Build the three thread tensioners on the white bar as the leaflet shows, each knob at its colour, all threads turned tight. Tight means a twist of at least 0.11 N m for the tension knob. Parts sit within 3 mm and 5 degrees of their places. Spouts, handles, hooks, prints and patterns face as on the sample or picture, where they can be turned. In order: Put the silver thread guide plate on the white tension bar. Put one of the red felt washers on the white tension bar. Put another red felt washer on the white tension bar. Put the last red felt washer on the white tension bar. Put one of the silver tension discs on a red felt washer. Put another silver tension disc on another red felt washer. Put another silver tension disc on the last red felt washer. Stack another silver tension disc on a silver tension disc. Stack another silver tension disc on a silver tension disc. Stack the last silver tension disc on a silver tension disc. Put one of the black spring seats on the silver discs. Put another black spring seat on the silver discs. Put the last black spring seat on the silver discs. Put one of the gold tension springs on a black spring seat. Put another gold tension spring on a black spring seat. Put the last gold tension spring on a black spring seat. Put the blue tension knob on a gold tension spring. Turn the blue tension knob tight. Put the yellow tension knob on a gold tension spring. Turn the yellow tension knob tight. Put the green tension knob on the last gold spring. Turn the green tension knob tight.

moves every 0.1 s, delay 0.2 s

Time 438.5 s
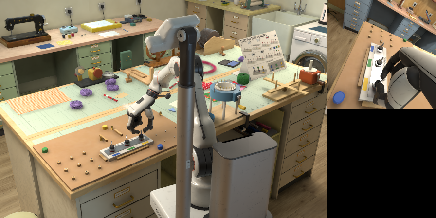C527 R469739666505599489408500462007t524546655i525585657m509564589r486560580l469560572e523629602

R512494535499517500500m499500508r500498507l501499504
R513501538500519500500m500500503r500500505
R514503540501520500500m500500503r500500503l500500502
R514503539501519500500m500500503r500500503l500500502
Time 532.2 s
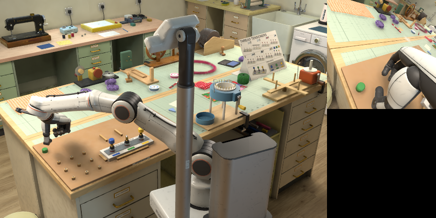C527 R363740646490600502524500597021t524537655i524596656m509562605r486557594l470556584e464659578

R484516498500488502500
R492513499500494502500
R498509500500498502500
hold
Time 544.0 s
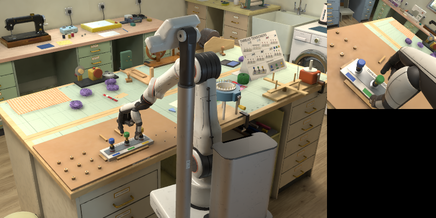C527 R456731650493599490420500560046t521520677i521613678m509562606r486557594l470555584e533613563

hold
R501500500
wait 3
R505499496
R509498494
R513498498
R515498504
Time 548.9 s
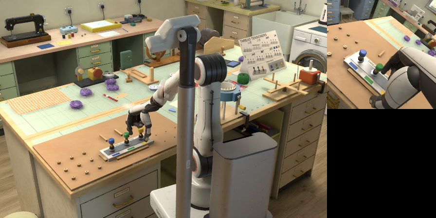C527 R467731647492599490420500560047t521519677i519614678m509562605r486557594l470555584e538613555

R483500496i501504501
R482500502i500506501
R486500509i500509501
R490500516i499511501
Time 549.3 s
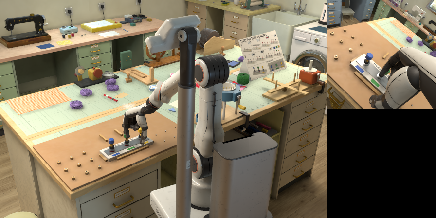C527 R462731641493599490420500560043t521519677i523606677m509562605r486557594l470555584e538612554

R497500519i498511500
R502500520i497507500
R499499514
R493498508i499498500
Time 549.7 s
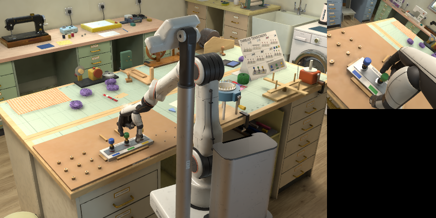C527 R457731646493599490419501559048t521520677i523617679m509562605r486557594l470555584e535613560

R493498504i500495500
hold
hold
hold
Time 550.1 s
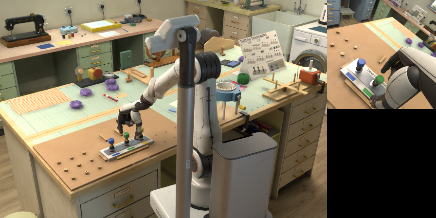C527 R456731650493599490420501560048t521519677i521616678m509562605r486557594l470555584e533613563

R511499505
R521499508
R524500501
R522500491
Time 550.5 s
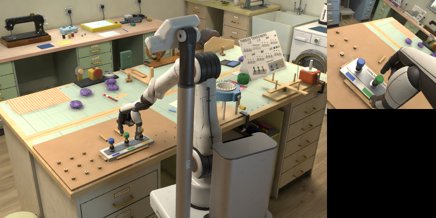C527 R457731651493599490420500560047t521519677i521614679m509562605r486557594l470555584e533613563

R516500485
R509499484
R502500483
R496500482i501499500
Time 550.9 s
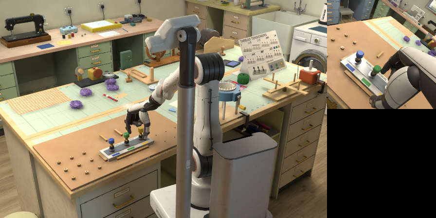C527 R466731650492599490420500560047t521519677i521614679m509562605r486557594l470555584e536613559

R490500483i503499500
R484501486
R482501495i501505500
R482500502i501507500
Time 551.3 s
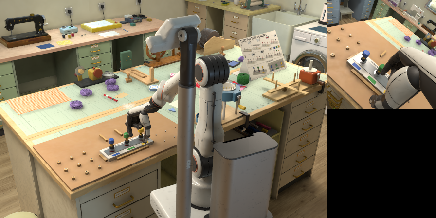C527 R467731643492599491421500561045t521519677i520609678m509562605r486557594l470555584e539612553

R486499510i500508500
R491499516i499508500
R497500518i498507500
R501499519
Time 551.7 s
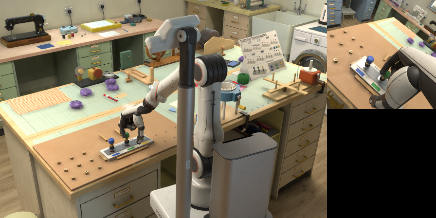C527 R459731642493599490420501560045t521520677i524610678m509562605r486557594l470555584e537613556

R499498515i497500500
R494498509i498498500
R494498504i500496500
hold
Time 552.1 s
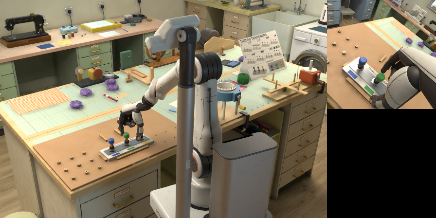C527 R458731649493599489420501560049t521520677i521617678m509562605r486557594l470555584e534613562

hold
hold
R501500500500497500500t501501499i500496495
R500501501500493500500t500505492i500494491
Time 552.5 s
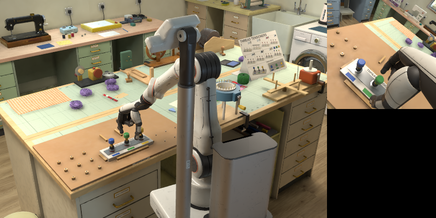C527 R456731650493599490420500560047t521519677i521614678m509562605r486557594l470555584e533613563

R499502502500489500500t500505492i500495491
R498503502500486500500t500501497i501497491
R498504501500483500500t500496505i501496491
R498504501500483501500t500499502i501496491
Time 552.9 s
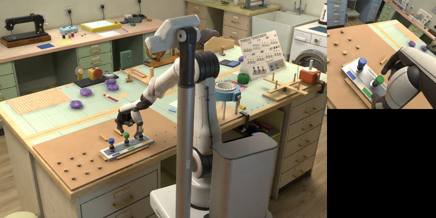C527 R456731651494599489414500552039t521524670i521607669m509562605r486557594l470555584e532614566

R498504502499483501500t501505492i501496493
R498504502499483500500t501507487i501496497
R498504502500483500500t500505489i501496499
R498503501500484500500t501504491i501495500
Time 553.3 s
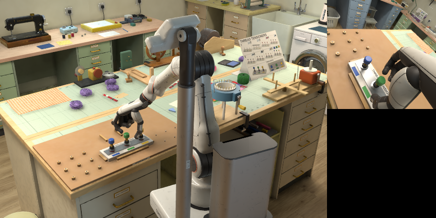C527 R454733651497599488404500528036t522525671i523601657m509562605r486557594l470555584e529616574

R499504501499484500500t501504493i501495500
R498504501499483500500t501503496i500495500
R498504502499483500500t500503498i500495500
R498503501500485500500t500503500i500495500
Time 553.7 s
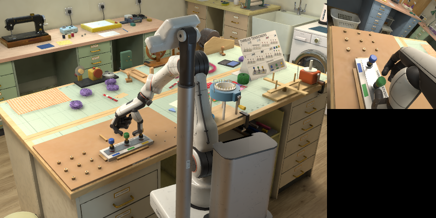C527 R453735652500599488400500503025t523532656i524595657m509562605r486557594l470555584e525619583

R499502501500488500500t501505500i501495500
R500501500500492500500t501506500i501495500
R500501500t501505500i500500499
Rt501504500i500501500
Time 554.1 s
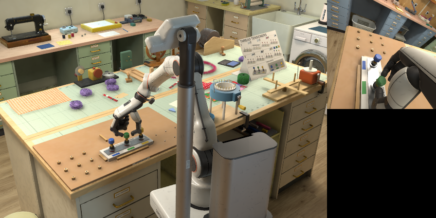C527 R452737653503599488402500480019t523536655i525590657m509562605r486557594l470555584e521622590

R502499499499502501500t500504500
R502499499499504501500t500504500
R502499500500510500500t500501500
R501499499501517500500t500504498i500494498m500500498r500501498l501500499
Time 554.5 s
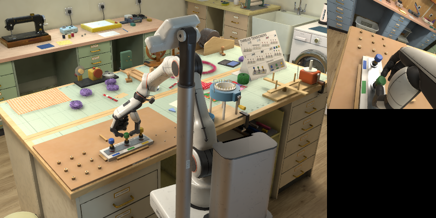C527 R452737653503599488402500478013t524542655i525590657m509562605r486557594l470555584e521623591

R502499499501526500500t501508496i501489495m500499495r500500496l501501496
R502499499500534500500t502514494i503486493r500500496
R502498499501537500500i502487494m500500495r500500496l501501496
R502498498501537500500t502514495i502487494m500500495r500500496l501501497
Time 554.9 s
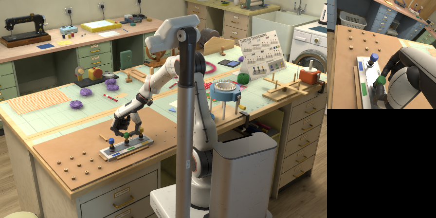C527 R452738653501599487400500497010t524544654i525588656m509562604r486557593l470555584e524620585

R502497498501533500500m500500496r500500496l500501497
R502497498502530500500m500500496r500501496l500501497
R501498499502525500500m500500496r500501496l500501497
R501498499501520500500m500500496r500501496l500501497
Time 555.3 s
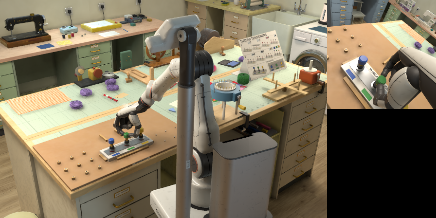C527 R453738653494599488415501553008t524545654i525587656m509561597r486557587l470557578e529615572

R501498499501516500500m500501496r499501496l500501497
R501498499501513500500
R501498499501511500500m500502498r499502498l500501498
R501498499501510499500
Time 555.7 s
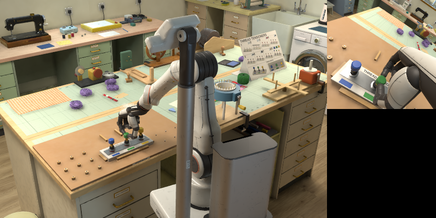C527 R453738653491599491436501577008t524545654i525587656m509562591r486558582l469559574e531614565

R501498499501509499500
R501498500500508500500r500502499
R501498500500508500500
R501498500501508500500
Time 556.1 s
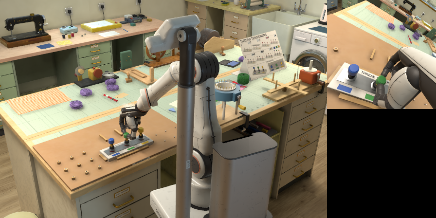C527 R453738653490599493448501585009t523545654i525587656m509563589r486560580l469560572e531613563

R501498500501509500500
R501498500500510500500
R501498499500511500500
R501498499500514500500
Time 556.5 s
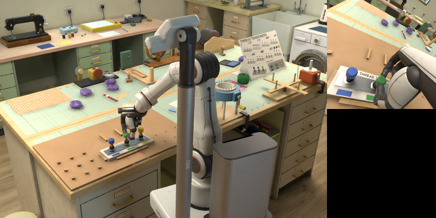C527 R453738652489599495460500592009t523545654i525587656m509563589r486561579l469560572e532613562

R501498499500518499500
R501498499500523499500
R501498499501530500500
R500498499501533500500
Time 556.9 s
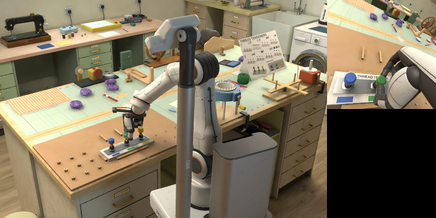C527 R453738652488599496480501598009t523545654i525587656m509563589r486561579l469560572e531613561

R500498499500528499500
R500498500500521499500
R501498500500512500500
R501498500500505500500t505514494
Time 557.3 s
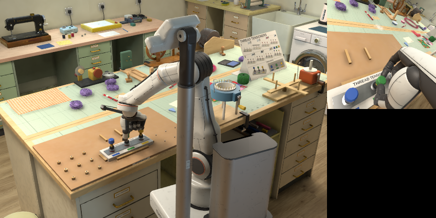C527 R453738652488599502519500598009t522545654i525587656m509563589r486561579l469560572e525614564

hold
hold
R501498500499505500500
R501498500499511500500
